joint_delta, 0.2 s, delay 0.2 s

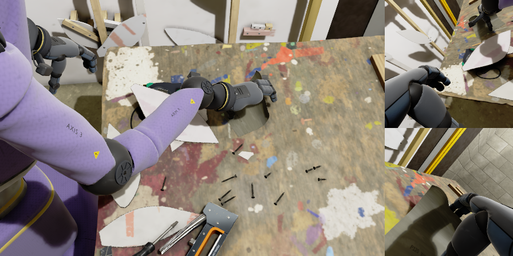R joints 26 16 -16 68 -34 -39 70, 612 -361 28, 27 -15 -95, 83 -47 31, 83, tips 16 -15 102, 26 95 105, 7 95 105. L joints 28 0 -73 109 -17 -103 68, 342 -62 153, -13 0 -99, -99 0 13, 83, tips 17 11 104, 26 -92 107, 7 -92 107. Torso joints 163. Camera 58 -660 881, 41 36 -84, 65 -76 -1

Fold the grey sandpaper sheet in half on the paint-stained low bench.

R467476518504344532607497t501510503i500494502m500495501 L501500500500500500500500
